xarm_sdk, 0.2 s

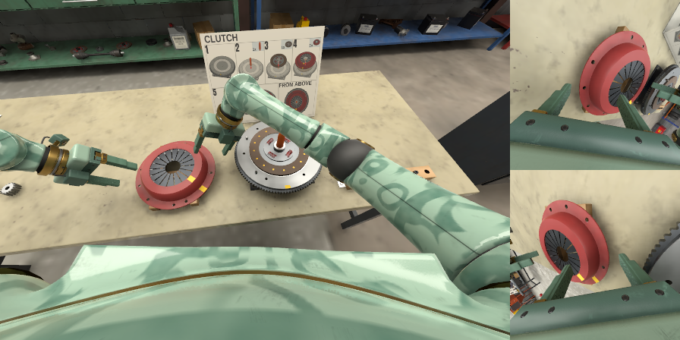R 443 147 90, -19 50 -84, 31 -78 -54, 85. L 349 392 89, 20 -50 -84, 31 -79 54, 85. Base. Camera 128 2 529, 49 1 -87, 2 -100 0
right.set_servo_cartesian([442.9, 146.7, 90.2, -147.6, -0.3, 21.4])
right.set_gripper_position(654)
left.set_servo_cartesian([349.4, 392.2, 88.9, 147.5, -0.4, 21.5])
left.set_gripper_position(653)
base.move(0.0, 0.0, 0.0)

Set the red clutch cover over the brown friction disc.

right.set_servo_cartesian([440.2, 157.9, 76.0, -148.2, 0.5, 21.1])
left.set_servo_cartesian([354.2, 384.2, 74.3, 147.5, -0.3, 21.5])
